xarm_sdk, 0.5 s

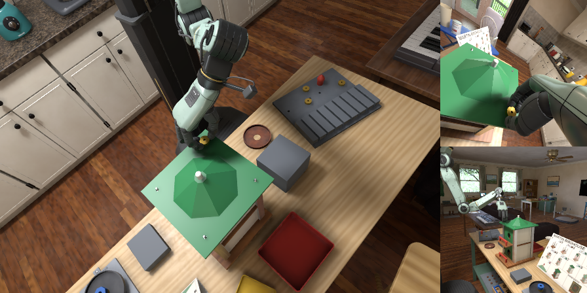R 426 -348 340, 0 0 -100, -41 -91 0, 18, tips 20 38 148, 31 76 150, 8 74 149, -13 52 67. Base. Camera 770 -559 915, -43 31 -85, 78 60 -18
arm.set_servo_cartesian([425.6, -347.5, 339.8, 180.0, 0.1, -24.0])
arm.set_gripper_position(135)
arm.move_thumb(19.6, 37.7, 148.4)
arm.move_index(30.8, 75.9, 149.8)
arm.move_middle(8.1, 74.2, 149.4)
arm.move_ring(-13.5, 52.1, 67.4)
base.move(0.0, 0.0, 0.0)

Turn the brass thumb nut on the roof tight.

arm.set_servo_cartesian([425.6, -347.6, 340.7, 180.0, 0.2, -22.9])
arm.set_gripper_position(30)
arm.move_thumb(20.4, 42.0, 147.5)
arm.move_index(30.1, 73.1, 149.0)
arm.move_middle(8.0, 72.8, 148.9)
arm.move_ring(-13.5, 52.2, 67.5)
base.move(0.1, 0.0, 0.0)
